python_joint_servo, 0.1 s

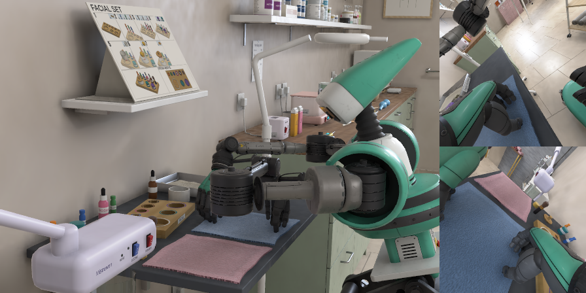R joints 97 45 -78 92 -72 67 133, 562 -86 797, 1 0 -100, 3 100 0, 40, tips 15 18 125, 21 75 126, 4 71 126, -13 65 122, -27 69 109. L joints 107 33 -92 124 87 -52 -1, 364 -78 798, 2 0 -100, 4 100 0, 39, tips 15 -21 125, 21 -75 126, 4 -75 126, -13 -66 122, -28 -70 109. Torso joints 112. Base. Camera -75 1571 1343, 35 -92 -18, -93 -36 2
right.servo_j([1.687, 0.778, -1.354, 1.600, -1.262, 1.172, 2.320])
right.gripper.move(0.040)
right.move_thumb(0.015, 0.018, 0.125)
right.move_index(0.021, 0.075, 0.126)
right.move_middle(0.004, 0.071, 0.126)
right.move_ring(-0.013, 0.065, 0.122)
right.move_little(-0.027, 0.069, 0.109)
left.servo_j([1.860, 0.575, -1.601, 2.171, 1.520, -0.900, -0.018])
left.gripper.move(0.039)
left.move_thumb(0.015, -0.021, 0.125)
left.move_index(0.021, -0.075, 0.126)
left.move_middle(0.004, -0.075, 0.126)
left.move_ring(-0.013, -0.066, 0.122)
left.move_little(-0.028, -0.070, 0.109)
torso.move(0.112)
base.move(0.000, 0.000, 0.000)

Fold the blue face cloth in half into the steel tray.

right.servo_j([1.685, 0.776, -1.357, 1.595, -1.265, 1.173, 2.318])
right.gripper.move(0.028)
right.move_thumb(0.015, 0.024, 0.124)
right.move_index(0.021, 0.067, 0.125)
right.move_middle(0.004, 0.065, 0.125)
right.move_ring(-0.013, 0.059, 0.122)
right.move_little(-0.027, 0.064, 0.109)
left.servo_j([1.860, 0.573, -1.605, 2.167, 1.521, -0.907, -0.019])
left.gripper.move(0.022)
left.move_thumb(0.015, -0.027, 0.124)
left.move_index(0.021, -0.070, 0.126)
left.move_middle(0.004, -0.073, 0.125)
left.move_ring(-0.013, -0.061, 0.122)
left.move_little(-0.028, -0.064, 0.109)
